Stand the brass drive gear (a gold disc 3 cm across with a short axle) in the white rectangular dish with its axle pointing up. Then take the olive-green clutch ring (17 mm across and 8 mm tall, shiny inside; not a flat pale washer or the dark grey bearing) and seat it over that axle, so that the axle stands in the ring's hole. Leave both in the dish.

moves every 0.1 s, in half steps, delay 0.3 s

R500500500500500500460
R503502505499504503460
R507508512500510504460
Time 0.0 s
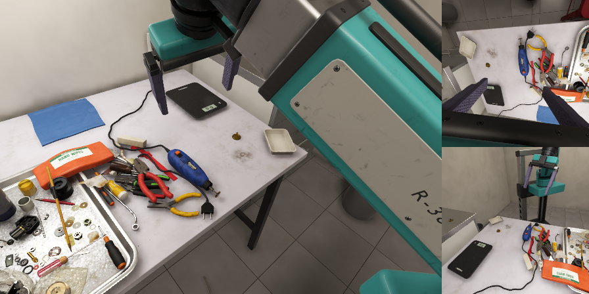C543 R493570359498592539414518453128e512516318

R511516523498520508500
R516522532497528511460
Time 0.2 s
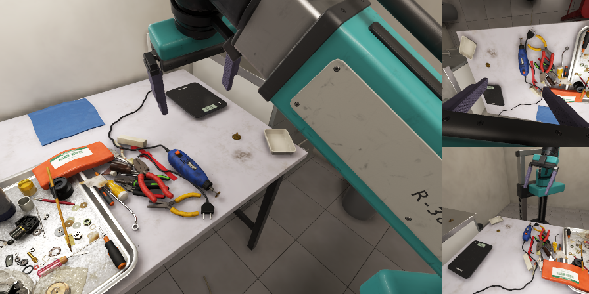C543 R493570359498592539413518453128e512516318

R522526542497536515460
R526532549498544520469
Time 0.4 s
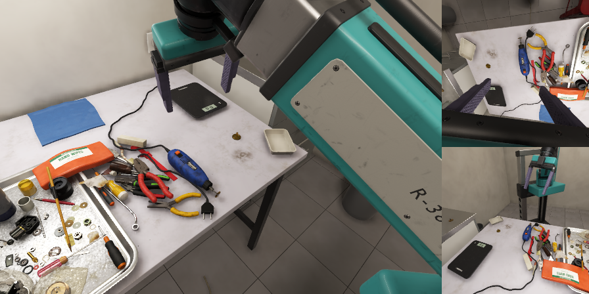C543 R494571361498592539411516457103e513517319

R528536553498548520500
R528538553498550520500
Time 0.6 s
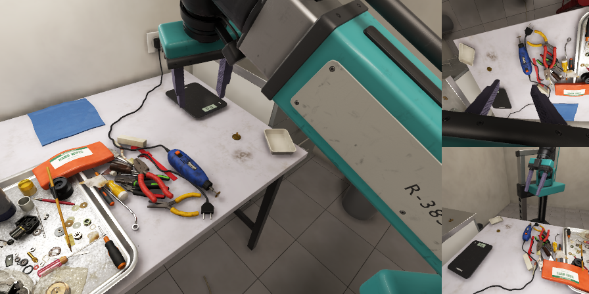C543 R496574364498593538406511468063e514519322

R527536551496550521500
R529536550496550521500
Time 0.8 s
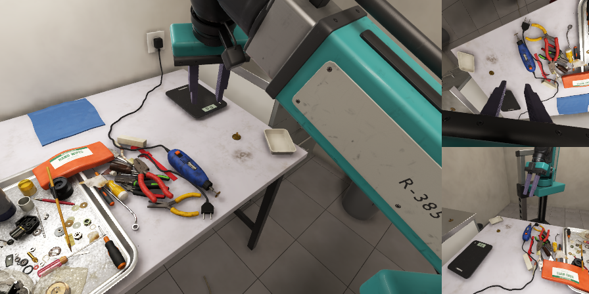C543 R499577370497593537401504484042e517521327

R527536551496550521500
R525536548498552520500
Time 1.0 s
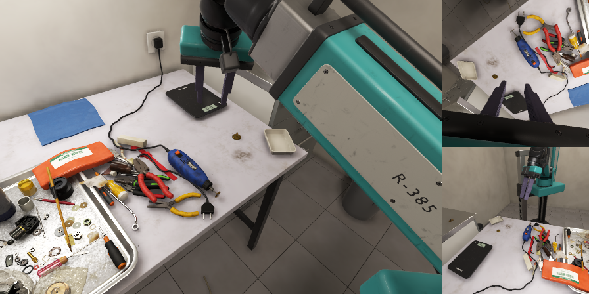C543 R502581375497593536400496502042e519524332

R524536546498552520500
R523536544496550521500
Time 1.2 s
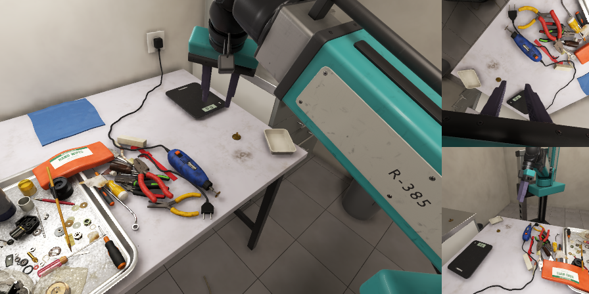C543 R505585381497594535403489520042e522527337

R523536544496550521500
R523536544495550519500
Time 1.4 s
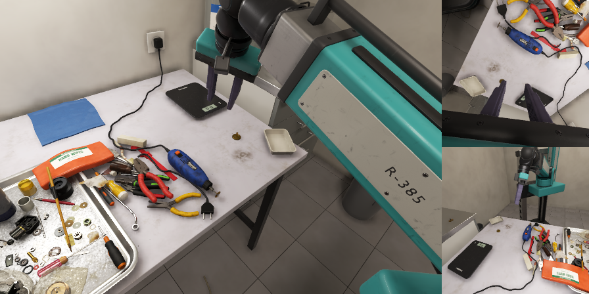C543 R507589386496594535409482539042e524530342

R521536541495550519500
R521536541497552518500
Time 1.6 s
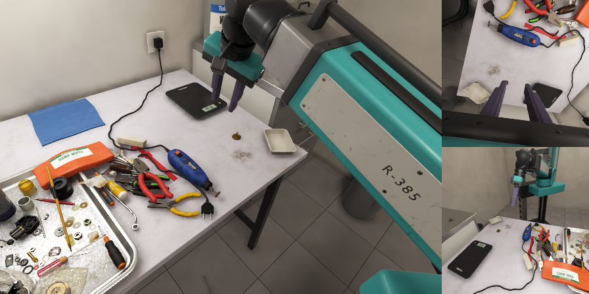C543 R510593390495594534420476555042e527533346

R522534538497552518500
R519534537495550519500
